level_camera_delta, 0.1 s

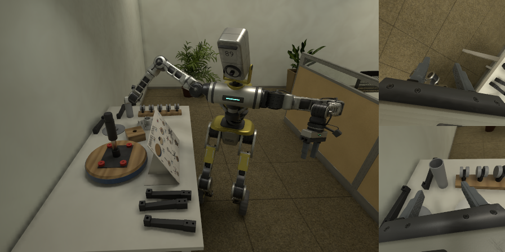R -434 635 1446, -33 51 79, 92 0 39, 82. L 549 585 740, -9 96 -27, -92 -19 -36, 52. Base. Camera 839, 0 51 86, 100 -1 0

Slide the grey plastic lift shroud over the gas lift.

R478531536509497504500 B500500500
